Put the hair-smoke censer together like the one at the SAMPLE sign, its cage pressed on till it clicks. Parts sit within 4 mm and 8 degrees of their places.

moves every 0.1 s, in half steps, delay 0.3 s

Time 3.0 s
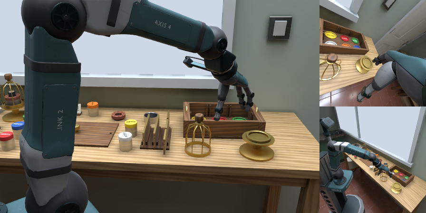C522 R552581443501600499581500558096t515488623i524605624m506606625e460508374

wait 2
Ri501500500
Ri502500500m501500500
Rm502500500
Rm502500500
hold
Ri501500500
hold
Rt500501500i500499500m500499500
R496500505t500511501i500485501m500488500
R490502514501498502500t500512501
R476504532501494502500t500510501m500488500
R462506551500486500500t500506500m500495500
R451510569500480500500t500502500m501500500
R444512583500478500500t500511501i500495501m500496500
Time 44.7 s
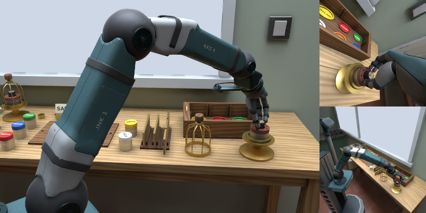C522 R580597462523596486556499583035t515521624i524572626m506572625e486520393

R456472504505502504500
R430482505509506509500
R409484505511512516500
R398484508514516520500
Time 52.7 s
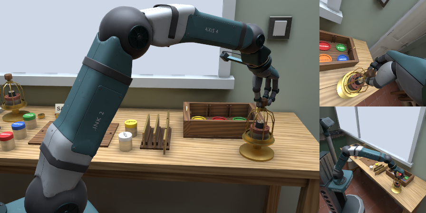C522 R580582462501600501582498557019t515529624i524564626m506563625e486519392

R500538500
R500544500t502510498i499495499m500496499
R499550498t501505499i500498500m500498500
Rt501504500m500499501
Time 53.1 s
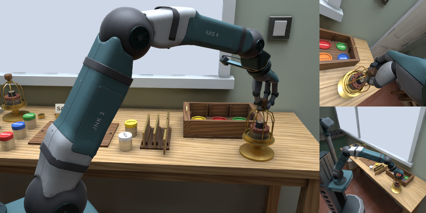C522 R580584462502600501582498557014t514531623i524561625m506561624e486519392

hold
hold
R500536500
R500522500
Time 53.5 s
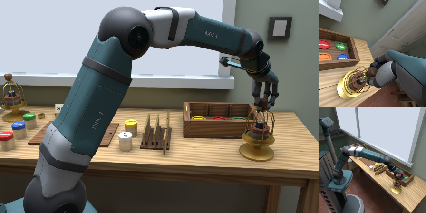C522 R580585461502600502582497557016t514531623i524562625m506562624e486519392

R500510500
R500500500
R500494500
R501492502
R500492500t501506498m500498499
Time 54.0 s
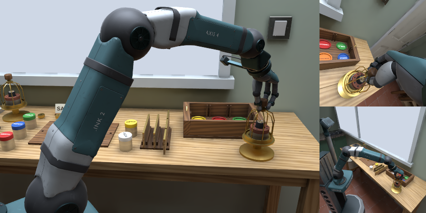C522 R580584461500600500582499557016t514531624i524562625m506561625e486519392

Rt501508498
Rt501509497i499496498m500497498
Rt501512497i499494498m500495498
R499498498t501513497m500494498
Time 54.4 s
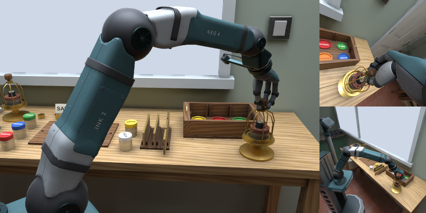C522 R580584461500600500582500557016t515530624i524561625m506561625e487519392

Rt502514496i499494499
hold
R500498500t502515495i498492498m500492497
R500498500500500500500
Rt502517494i498491497m500491496
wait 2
Rt501516495i499493498m499492497
